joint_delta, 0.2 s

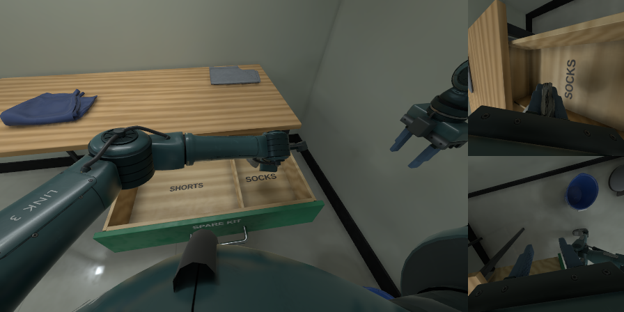R joints -6 116 -12 100 114 -69 -87, 365 -508 906, 0 0 -100, -100 -1 0, 51. L joints 79 -14 -101 68 -136 68 -9, 517 -185 797, 60 -16 -78, -76 20 -62, 14. Torso joints 310. Base. Head -9 46. Camera 109 -12 1239, 69 -11 -72, -15 -99 0

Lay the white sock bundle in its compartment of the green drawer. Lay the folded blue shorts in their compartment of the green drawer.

L489495491481491485498494 E500499
